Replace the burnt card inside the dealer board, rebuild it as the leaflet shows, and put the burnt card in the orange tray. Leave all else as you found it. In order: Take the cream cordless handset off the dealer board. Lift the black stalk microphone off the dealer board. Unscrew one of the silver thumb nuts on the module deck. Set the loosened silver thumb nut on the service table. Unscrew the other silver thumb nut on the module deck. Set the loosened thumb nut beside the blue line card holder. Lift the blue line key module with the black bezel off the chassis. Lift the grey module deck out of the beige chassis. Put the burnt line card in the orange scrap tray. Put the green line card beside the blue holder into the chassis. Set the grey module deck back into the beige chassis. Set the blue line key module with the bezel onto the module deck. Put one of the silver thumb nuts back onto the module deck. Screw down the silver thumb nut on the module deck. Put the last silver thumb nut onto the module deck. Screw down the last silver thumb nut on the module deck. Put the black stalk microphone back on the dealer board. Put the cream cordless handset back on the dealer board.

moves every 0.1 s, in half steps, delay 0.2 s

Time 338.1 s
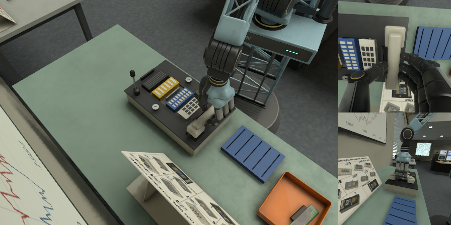C557 R529685370499600500571500429026t500471675i530521678m500521678r470521678e569536444

hold
R502504502
R501512506
R501522508500498498500
R499526508
R499524504
R500516502
hold
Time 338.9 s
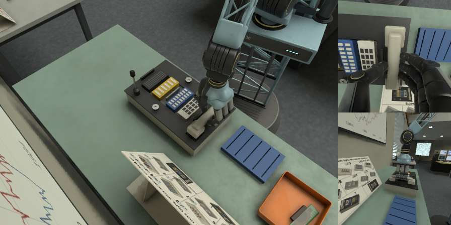C557 R529689372500600500571500430026t500471675i530521678m500521678r470521678e567538442

R500502500
hold
hold
R500500500
R500502500t500518494m500489496
R500506500
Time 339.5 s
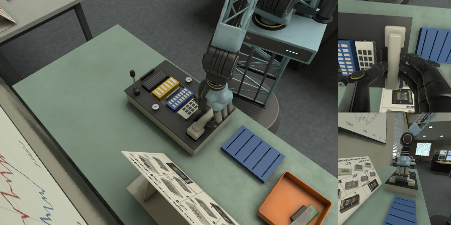C557 R529691372500600500571500430026t500471675i530521678m500521678r470521678e567538441

R500506500
R500506502
R500504502
R500504500
R500504500
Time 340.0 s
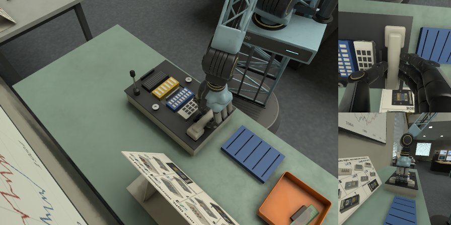C557 R529693372500600500571500430026t500471675i530521678m500521678r470521678e566539440

R500498500
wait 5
Rt500514496i500492498m500492497r500492498
Rt500505499i500497499m500497499r500497499
R500496500t500499500i500501500m500501500r500501500
R500494500
R500486500i500501500m500501500r500501500
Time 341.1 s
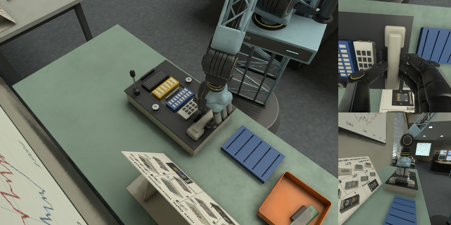C557 R529693372500600500571500430028t500470676i530522678m500521678r470521678e566539440

R500472500t500500499i500501500m500501500r500501500
R502448502t500498500i500503500m500503500r500503500
R505430509t500493500i500509500m500509500r500509500
R516418525t500490500i500513500m500513500r500513500
R526418539t500488500i500514500m500514500r500514500
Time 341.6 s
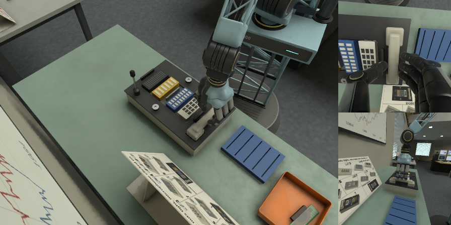C557 R530683372500600500571500430035t500467676i530525678m500525678r470525678e570535446

R533424548t500487500i500513500m500513500r500513500
R533434548t500489500i500511500m500511500r500511500
R524454538t500493500
R516472525t500497500
R506488511t500501500i500502500m500502500r500502500
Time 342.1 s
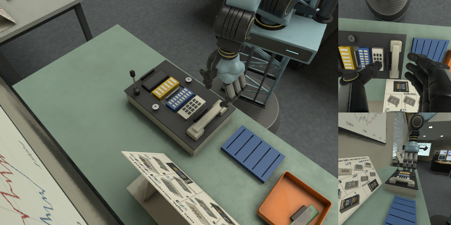C557 R537665383500600499571500430068t500452676i530544678m500543678r470543678e584527462

Rt500501500
hold
hold
hold
hold
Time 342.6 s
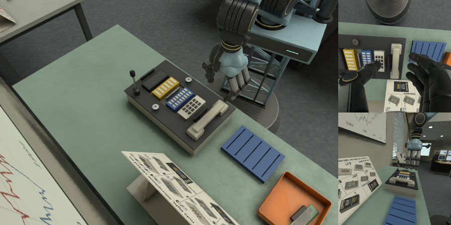C557 R538664384500600500571500430070t500452676i530545678m500545678r470545678e585526463

hold
hold
hold
hold
hold
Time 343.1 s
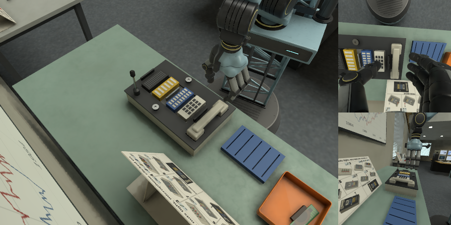C557 R538664384500600500571500430070t500452676i530545678m500545678r470545678e585526463

hold
hold
hold
hold
hold
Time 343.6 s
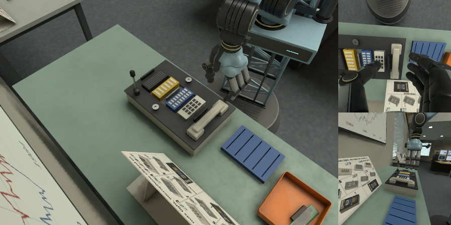C557 R538664384500600500571500430070t500452676i530545678m500545678r470545678e585526463

done
